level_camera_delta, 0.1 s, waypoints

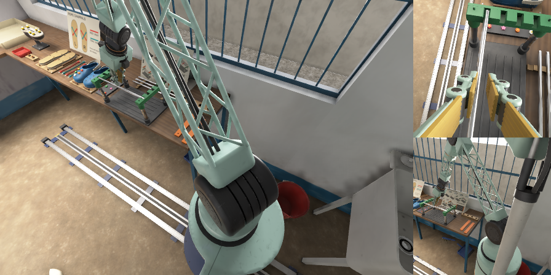R -500 613 838, -41 88 24, 51 0 86, 18. Base. Camera 843, 0 81 58, 100 0 0

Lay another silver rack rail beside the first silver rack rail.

R511499524500500500500 B500500500
